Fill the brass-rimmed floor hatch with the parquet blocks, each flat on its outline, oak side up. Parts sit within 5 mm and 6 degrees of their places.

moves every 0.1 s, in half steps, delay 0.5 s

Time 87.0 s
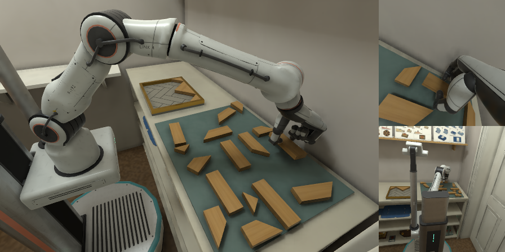C538 R583606370500600500596500529021t524537655i524595657m509564592r486560582l469559574e451518363

R429498626502476501500
R422496621502476501500
R420498616503478503500
R415498612503478503500
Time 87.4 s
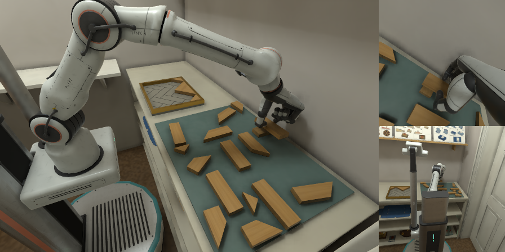C538 R573603394500600500591500542021t524537655i524595657m509564589r486561580l469559573e445512370

R411498606504476502500
R405496599504476502500
R403498593503476503500
R403498589501476503500
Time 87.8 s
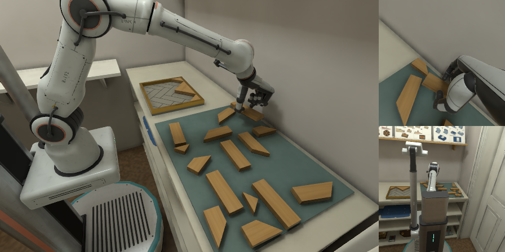C538 R557603421500600500582500557021t524537655i524595657m509564589r485561580l469559572e436507377

R399498583502478501500
R395498577504478502500
R394498570503476503500
R392498565503476503500
